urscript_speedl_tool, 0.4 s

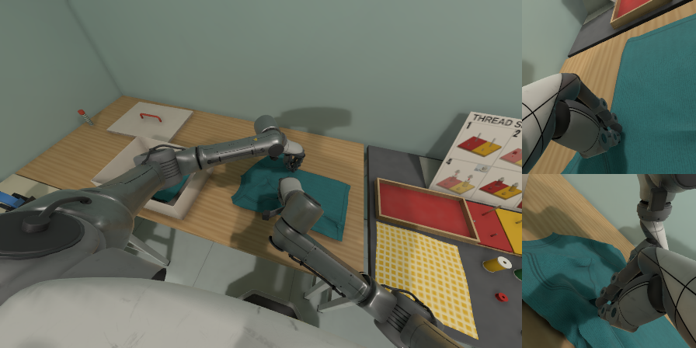R 78 601 357, 0 98 18, -3 -18 98, 0, tips 18 46 133, 26 56 136, 6 53 134, -11 55 131. L 126 628 519, -1 100 -1, -98 -1 -21, 0, tips 18 -46 133, 26 -56 136, 7 -53 134, -11 -55 132. Base. Head 18 52. Camera 655, 0 79 61, 100 0 0

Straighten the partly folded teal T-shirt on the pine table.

speedl(in_tool([0.020, -0.010, 0.049, 0.00, 0.00, 0.00]), a=5) # right
rq_move(255) # right
set_thumb([0.000, 0.000, 0.000]) # right
set_index([0.000, 0.000, 0.000]) # right
set_middle([0.000, 0.000, 0.000]) # right
set_ring([0.000, 0.000, 0.000]) # right
speedl(in_tool([-0.001, 0.000, 0.018, 0.00, 0.00, 0.00]), a=5) # left
rq_move(255) # left
set_thumb([0.000, 0.000, 0.000]) # left
set_index([0.000, 0.000, 0.000]) # left
set_middle([0.000, 0.000, 0.000]) # left
set_ring([0.000, 0.000, 0.000]) # left
set_base([0.000, 0.000, 0.000])
set_head([0.00, 0.00])
